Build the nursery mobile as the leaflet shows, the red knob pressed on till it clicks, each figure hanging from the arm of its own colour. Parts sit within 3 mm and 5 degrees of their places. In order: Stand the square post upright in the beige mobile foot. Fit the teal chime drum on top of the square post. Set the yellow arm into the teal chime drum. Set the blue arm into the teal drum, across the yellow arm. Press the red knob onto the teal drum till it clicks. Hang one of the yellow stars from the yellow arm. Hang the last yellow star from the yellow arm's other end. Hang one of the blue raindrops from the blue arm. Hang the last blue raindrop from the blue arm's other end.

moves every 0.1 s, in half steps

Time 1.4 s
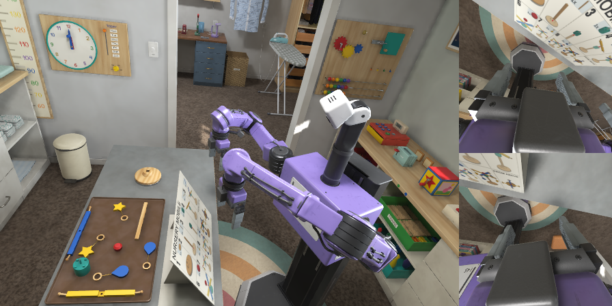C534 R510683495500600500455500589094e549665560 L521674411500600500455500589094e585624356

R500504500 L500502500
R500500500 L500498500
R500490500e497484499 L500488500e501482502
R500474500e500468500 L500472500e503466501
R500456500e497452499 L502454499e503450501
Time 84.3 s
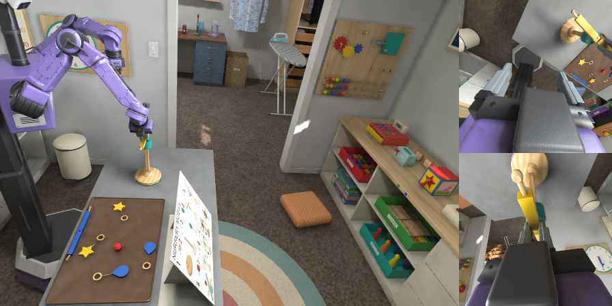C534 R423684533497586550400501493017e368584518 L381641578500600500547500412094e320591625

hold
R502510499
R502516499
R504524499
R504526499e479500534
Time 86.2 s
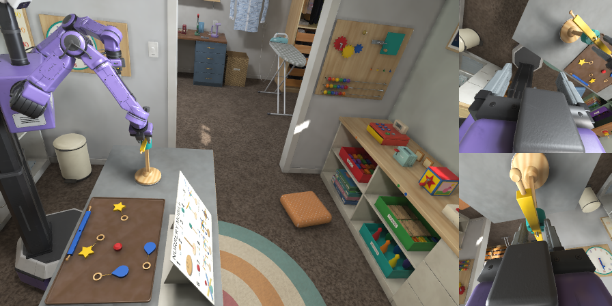C534 R423689533497587550400501493036e370586519 L381641578500600500547500412094e320591625

R503472489
R501456483
R496446468497500499500
R488442449494500500500
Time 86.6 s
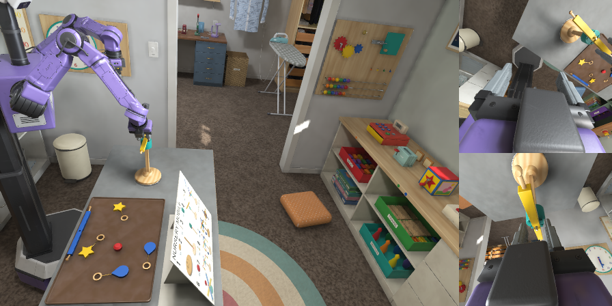C534 R423683530497587550400501493036e367583518 L381641578500600500547500412094e320591625

R476448424489500499500e421462522
R463460401483500499500
R449476377479500498500
R438492362477500499500e431476528
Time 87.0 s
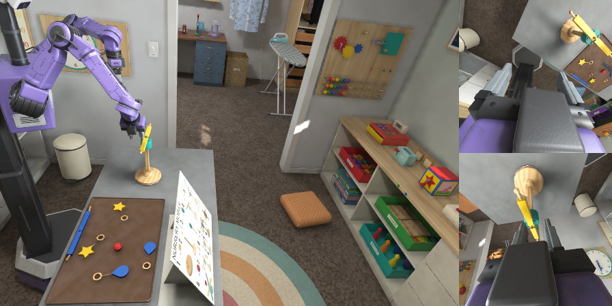C534 R417676517498590543400501493036e361579517 L381641578500600500547500412094e320591625

R433508351477500499500e444482524
R432518347479498500500e458488521
R432532347479498500500e472494517
R432542349479498500500e485498513
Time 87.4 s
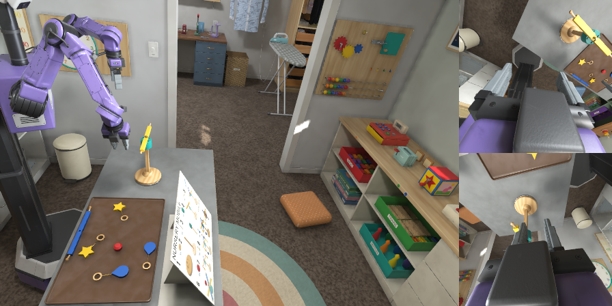C534 R406677494499595532400501493036e360577515 L380641578500600500547500412094e320591625

R433554351479498500500e498502507
R434564355479500500500e511504496
R436576361481500500500e523510487
R439586364481500500500
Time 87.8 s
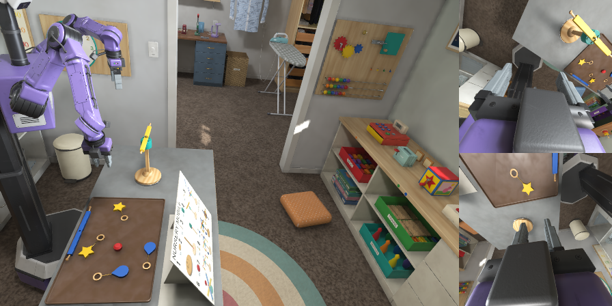C534 R395685472499597522400501493036e367579508 L381641578500600500547500412094e320591625

R443598371481498500500
R447608376481498500500
R452618385481498500500
R454626393481500500500e542540426
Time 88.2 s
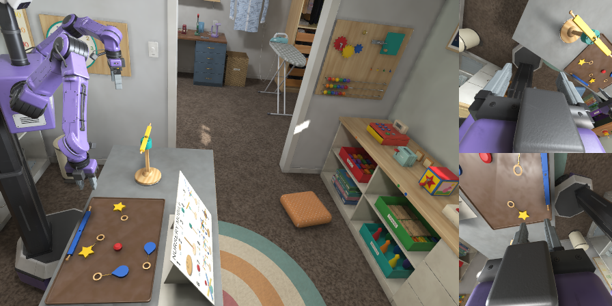C534 R386700453500599514400501492036e377586494 L381641578500600500547500412094e320591625

R459636402481500500500e537548417
R462642411481500500500e530552409
R469638426484500501500
R477624438485500500500
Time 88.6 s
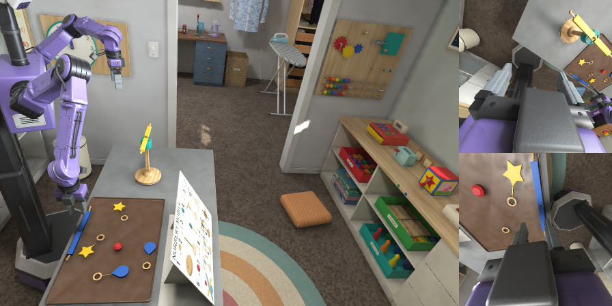C534 R380721440501600505400501492036e384598476 L381641578500600500547500412094e319591625

R486600454
R494574468491498499500
R502544485
hold
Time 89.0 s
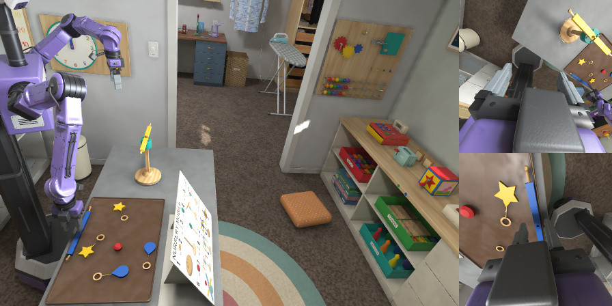C534 R377734433501600501400501492036e385605465 L380641576500600500547500412094e319591627

R508506504
hold
hold
hold
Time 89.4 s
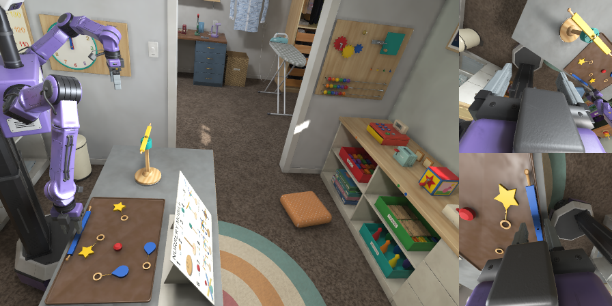C534 R377735432501600500400501491036e384603466 L380641576500600501547500412094e318592630

R504498507
hold
hold
hold
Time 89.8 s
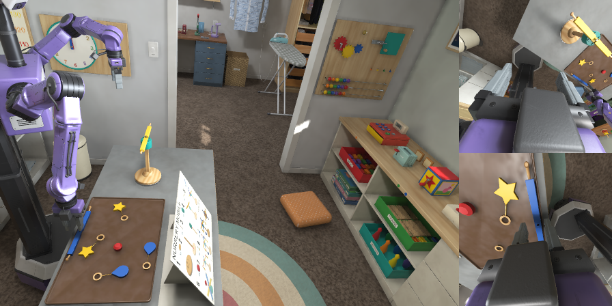C534 R377734435501600499400501491036e384604466 L381641580500600499547499412094e318592629

hold
R503516484
R505526482503502501500
R506542479
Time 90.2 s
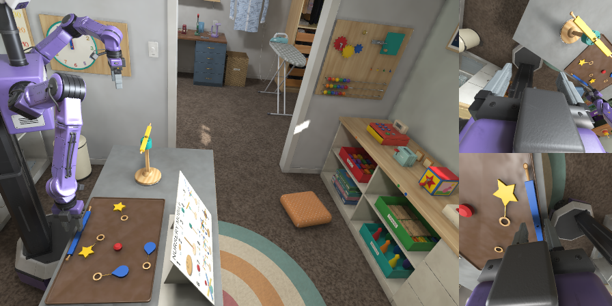C534 R377735434501600500400501492036e384606463 L381641579500600500547500412094e319591627

R508556479
R509566482
R511566488e492524469
R512554492e493516477
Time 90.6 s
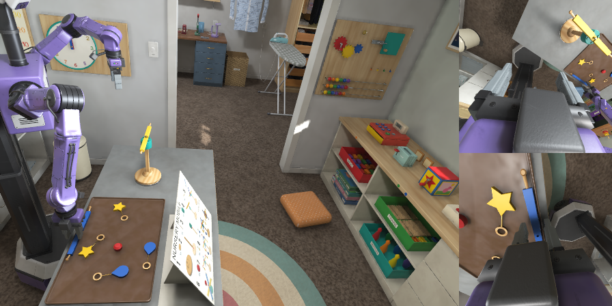C534 R377744431500600501400500492036e385613457 L381641577500600500547500412094e319591626

R511536496e491504486
R510520499e491492492
Re490484495
hold
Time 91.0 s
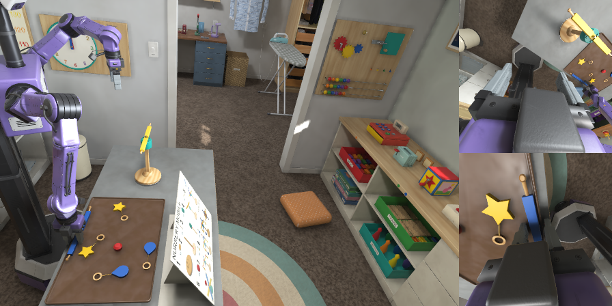C534 R377749430501600501400501492036e385616456 L380641575500600501547500412094e318592629

R509498510498500501464
hold
hold
R506502498501500502500
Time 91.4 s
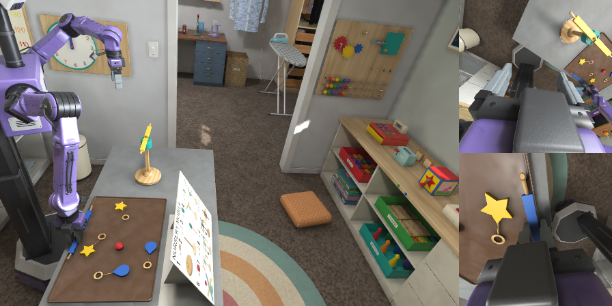C534 R377748432501600500400501493021e385615457 L381641579500600500547500412094e318592630

R504502492
hold
hold
hold
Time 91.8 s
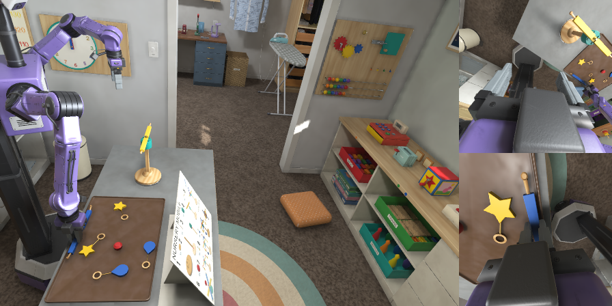C534 R377748431500600500400500492017e385615457 L381641578500600500547500412094e318592629

hold
hold
hold
hold
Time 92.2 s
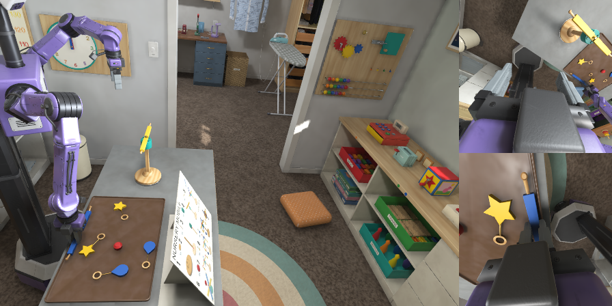C534 R377748431500600501400500492017e385615458 L381641577500600500547500412094e318592630

hold
hold
Re483492478
Re473488468
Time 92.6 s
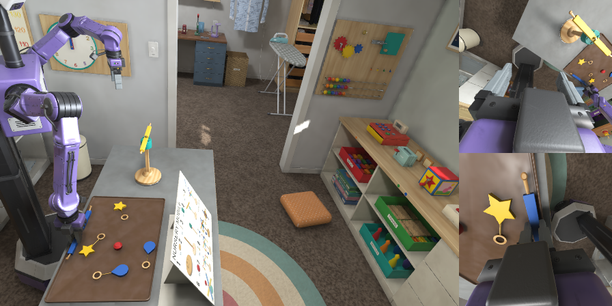C534 R377748431500600500400500492017e385615458 L381641578500600500547500412094e318592630

Re467486462
R505500496
R503492497
R506476498
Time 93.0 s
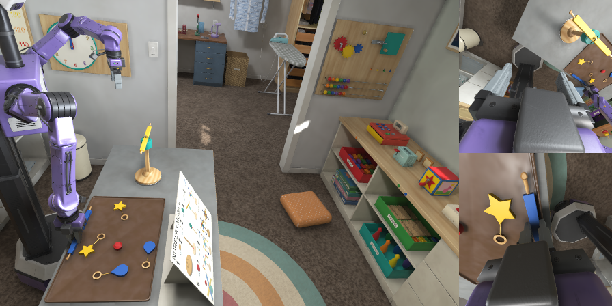C534 R377748431500600501400500492017e383613455 L381641578500600500547500412094e318592630

R504458501500498500500
R504434505500496500500
R504408507500492500500
R508384512500486500500
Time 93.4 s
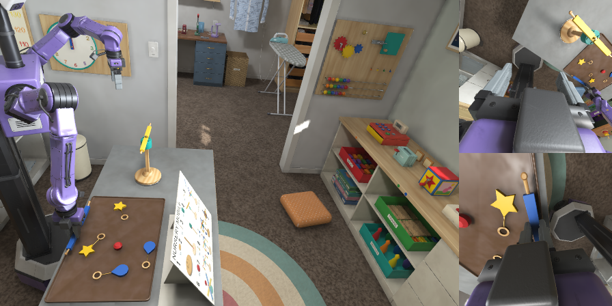C534 R377739432500600500400500491017e383606461 L381641578500600500547500412094e318592630

R513366521500480500500
R518352532500474500500
R524346545500468500500
R530344558501464502500
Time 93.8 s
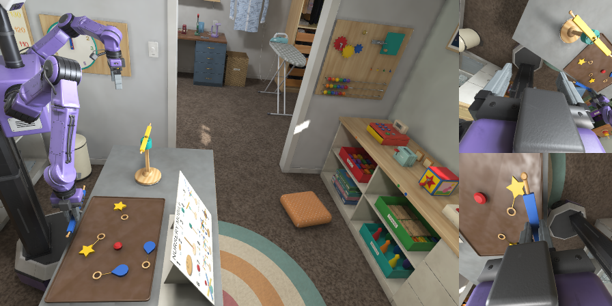C534 R379718435501600500402501479017e380591480 L381641578500600500547500412094e318592630

R538350570501462502500e433424655
R545358584501460502500e422438654
R551368595501460502500e410450647
R556378606501460502500e400460636
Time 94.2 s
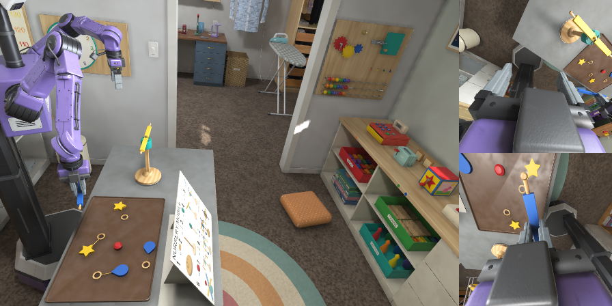C534 R385695447501600500409501459017e370581505 L381641578500600500547500412094e318592630

R562390613501458502500e395472621
R566402620503458501500e393482607
R570414625503458501500e391484582
R573428626503458501500e387474548
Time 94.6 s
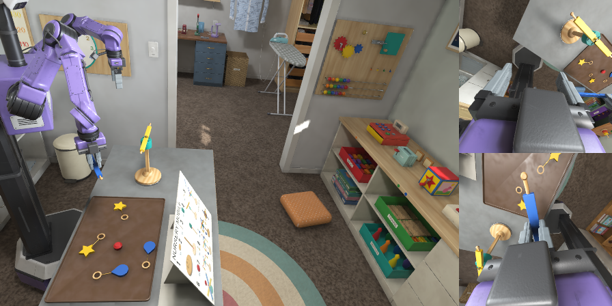C534 R395678467501600500420500441017e357579522 L381641580500600499547499412094e318592628

R575440627503456501500e387464514
R577452627503456501500e400472510
R579462626504456501500e417480509
R581472634504454501500e440490515
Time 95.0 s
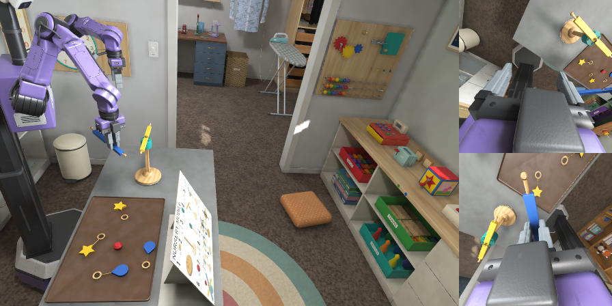C534 R406668488500600499435499424017e348574521 L380641579500600500547500412094e319591625

R584480650504452501500e461492508
R584492664502450499500e483500512
R586502670502448499500e505504509
R584520671502446499500e524516518
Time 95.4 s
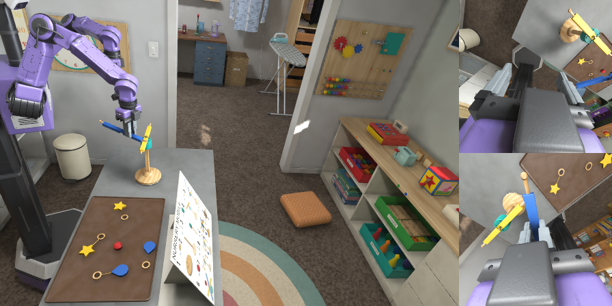C534 R417666509499600500456500410017e348574520 L380641577500600500547500412094e319591626

R583536665502440499500e540528527
R575554648504438499500e547538536
R566564624504438501500
R551566591504446501500
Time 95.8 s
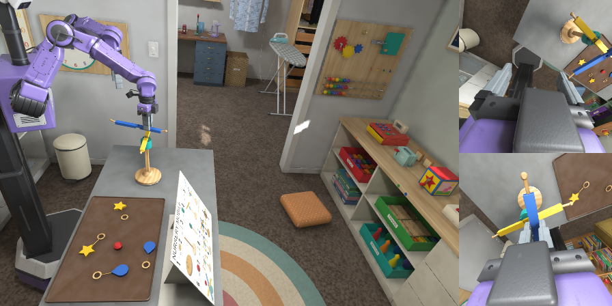C534 R429672534499600499486499401017e359580522 L381642580500600499547499412094e319591626

R537558558506456500500
R523544535504468499500
hold
R507514515
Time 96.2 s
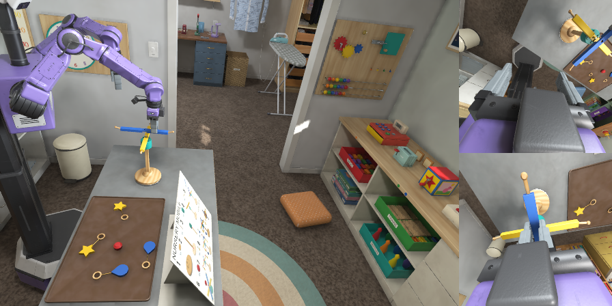C534 R433679540499600501506501400017e365584524 L381641577500600500547500412094e320591625

hold
hold
hold
R505502494503500501500
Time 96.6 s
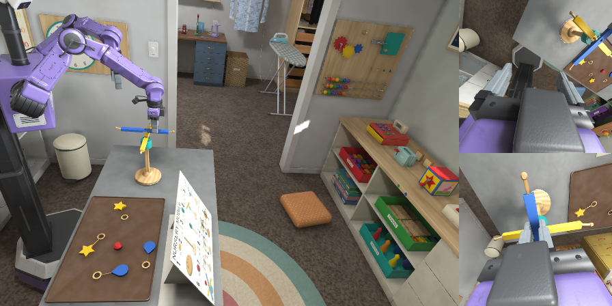C534 R434680542499600500507500400017e365585524 L381641578500600500547500412094e320591625

hold
hold
hold
hold
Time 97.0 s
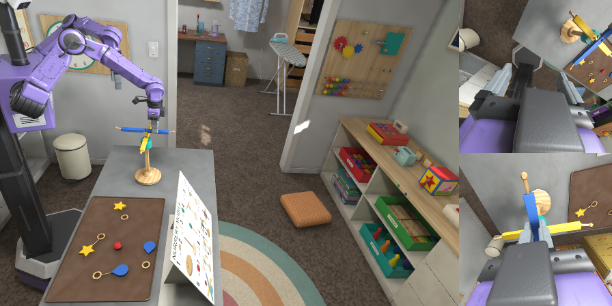C534 R434679542499600501507501400017e366585523 L381641578500600500547500412094e320591625

hold
hold
hold
hold
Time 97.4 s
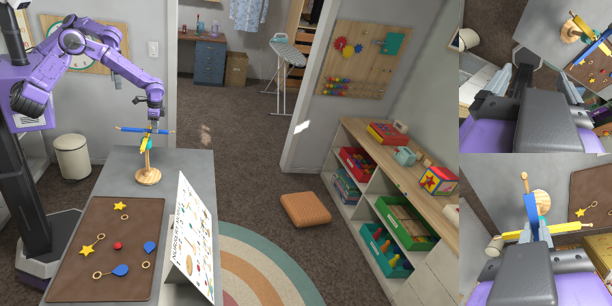C534 R434679541499600501507501400017e366585523 L381641578500600500547500412094e320591625

R502504499
hold
hold
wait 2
R502506499500500500500
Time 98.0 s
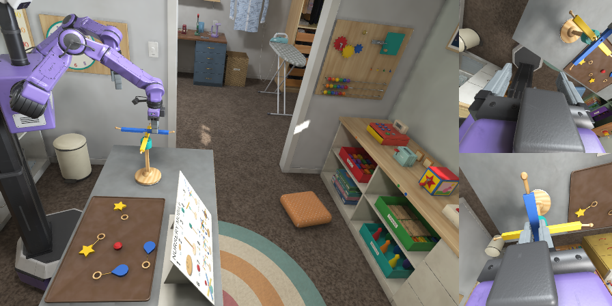C534 R434680541499600501507501400017e366585523 L381641578500600500547500412094e320591625

R503510497
R503520497497500499500
R505526494496498499500
R505526496
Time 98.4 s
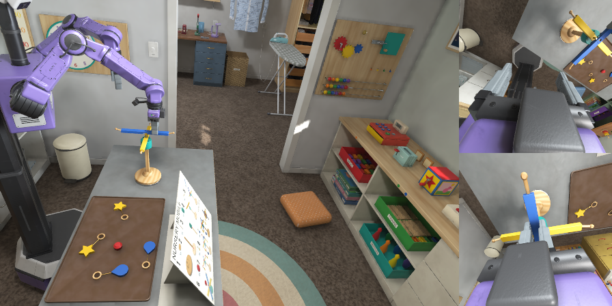C534 R434682541499600500507500400017e366586524 L381641578500600500547500412094e320591625

R505522496496498499500
hold
hold
hold
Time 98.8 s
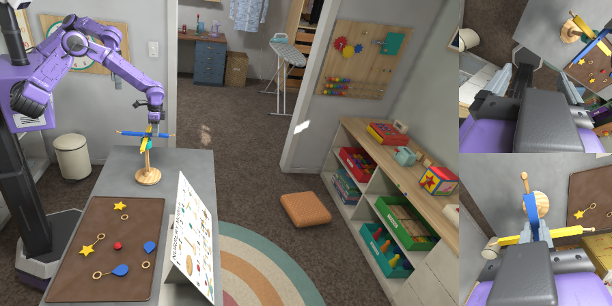C534 R434684541500600498508498400017e367587525 L381641578500600500547500412094e320591625

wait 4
R502504499
R502506499
R502508499
R504510499
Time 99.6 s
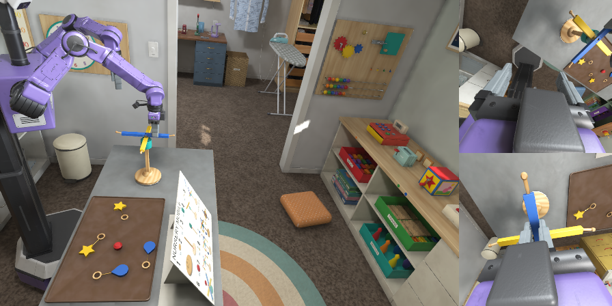C534 R434685541500600498508498400017e367587525 L381641578500600500547500412094e320591625

R504512499
R504514499
R502514499
R502512499
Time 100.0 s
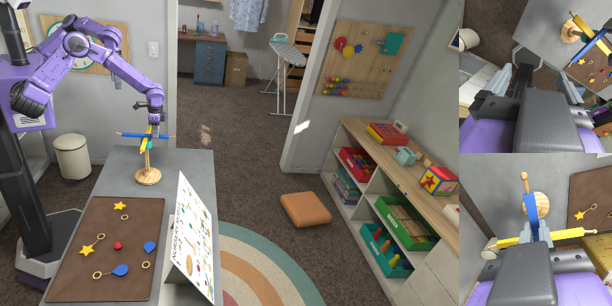C534 R434686541500600498508498400017e368588526 L381641578500600500547500412094e320591625

hold
hold
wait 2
R502506499
R502510499
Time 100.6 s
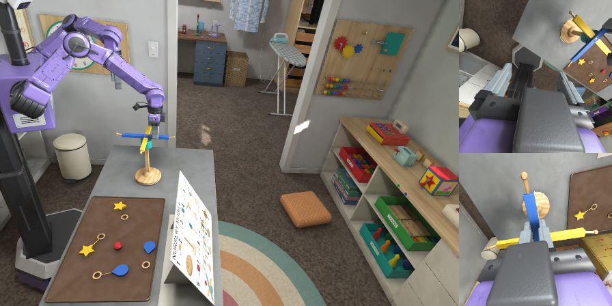C534 R434687541500600498508498400017e368588526 L381641578500600500547500412094e320591625

R502514499
R504516499
R504516499
R503514497
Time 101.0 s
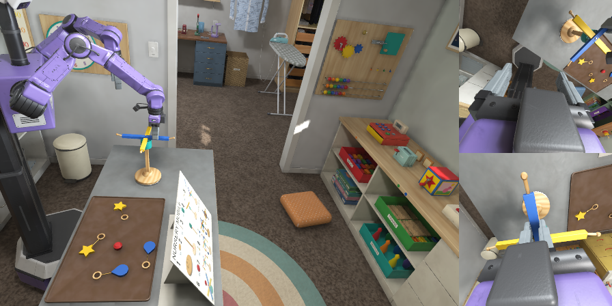C534 R434688541499600498508498400017e369589526 L380641578500600500547500412094e320591625

hold
hold
hold
R504508499
R504504499
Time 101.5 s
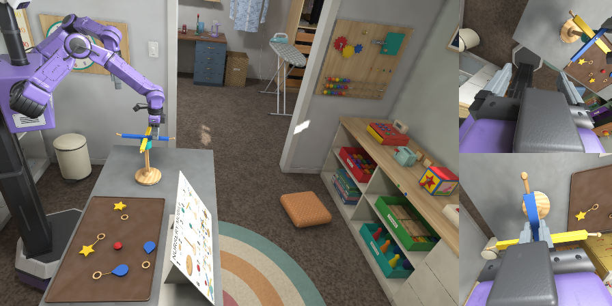C534 R434688541499600498508498400017e369589526 L380641578500600500547500412094e320591625

R502498499
R501494497
R501492497
R503496497
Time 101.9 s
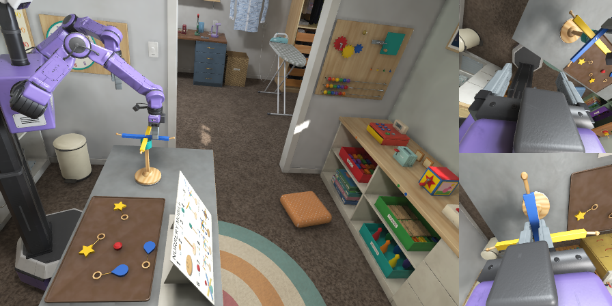C534 R434688541500600498508498400017e368588526 L381641578500600500547500412094e320591625

R503504497
R504514499
R504518499
R502518499
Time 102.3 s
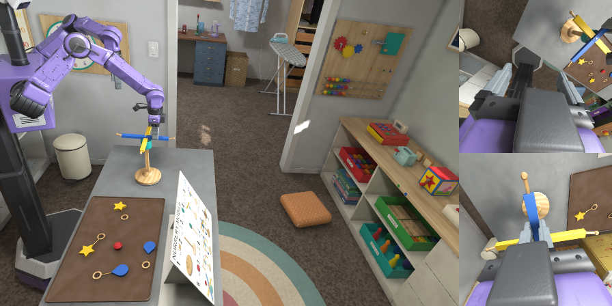C534 R434688541500600498508498400017e369588526 L381641578500600500547500412094e320591625

R502516499
hold
hold
hold
